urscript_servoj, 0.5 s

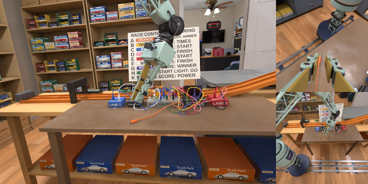R joints -31 56 85 -4 73 -9, 645 344 113, -44 -35 -82, -67 74 4, 20. Torso joints 200. Base. Camera 758 -313 303, -16 95 -25, 99 15 -7
servoj([-0.5443, 0.9828, 1.4844, -0.0741, 1.2731, -0.1595])
rq_move(225)
set_torso([0.200])
set_base([0.000, 0.000, 0.0000])

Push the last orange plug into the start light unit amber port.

servoj([-0.5625, 1.2260, 1.1882, -0.1244, 1.6640, -0.1098])
